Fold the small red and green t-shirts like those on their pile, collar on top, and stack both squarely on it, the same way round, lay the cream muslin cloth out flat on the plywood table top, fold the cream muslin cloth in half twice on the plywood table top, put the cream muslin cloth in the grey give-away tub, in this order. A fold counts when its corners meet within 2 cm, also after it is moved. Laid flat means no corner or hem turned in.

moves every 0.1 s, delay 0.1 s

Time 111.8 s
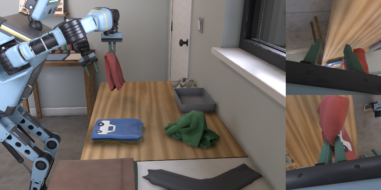C522 R459592626500600500400500502007e423548559 L421633675537574445591458505049e360588771

R502499492500512500500
R502499492500512500500
R502499492500513500500
R502499491500514500500
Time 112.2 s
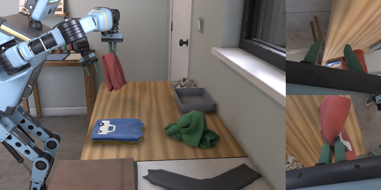C522 R460592623500600500402500519007e422548556 L421633675537574445591458505049e360588771

R502500490500515501500
R502500490500515501500
R503499490500515500500
R503498490499516500500e496494493
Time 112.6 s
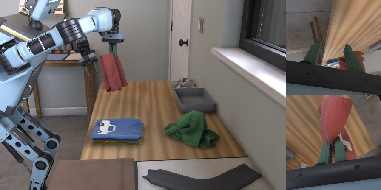C522 R461592618500600500409499541007e421547553 L421633675537574445591458505049e360588771

R502498489499517500500
R502499489500517500500
R503500489500517500500
R503499489500517500500
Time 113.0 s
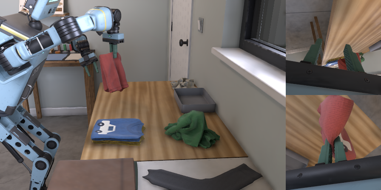C522 R462591614500600500422500562007e420545550 L421633675537574445591458505049e360587771

R502499489500517500500
R502499489500516500500
R503498489499516500500
R503498489499516500500
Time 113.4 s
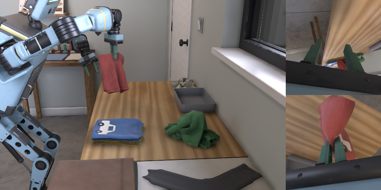C522 R463591609500600500440500580007e419545546 L421633675537574445591458505049e360587771

R503499490500516500500
R502499490500516500500
R502499490500515500500
R502499491500514500500
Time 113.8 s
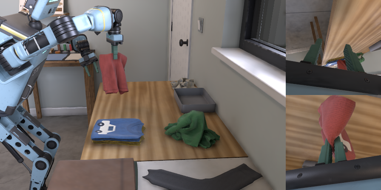C522 R464590604500600500461500592007e418544543 L421633675537574445591458505049e360587771

R502499491500513500500
R502499492499513500500e496496496
R502499492499512500500e496495497
R502499493500511500500
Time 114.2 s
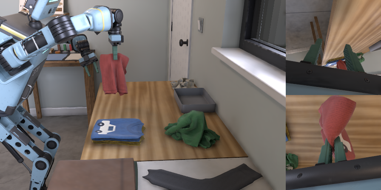C522 R465590601500600500480500598007e417543541 L421633675537574445591458505049e360588771

R502500493500510500500
R501500494500509500500
R501499497
R500499499500502500500
